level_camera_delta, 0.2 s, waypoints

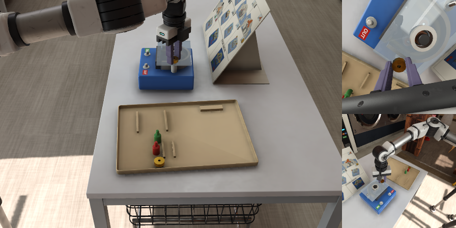R 11 638 1040, 0 100 0, 63 0 78, 26. Base. Camera 750, 0 64 77, 100 0 0

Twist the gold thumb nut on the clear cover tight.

R499500499500502500515 B500500500
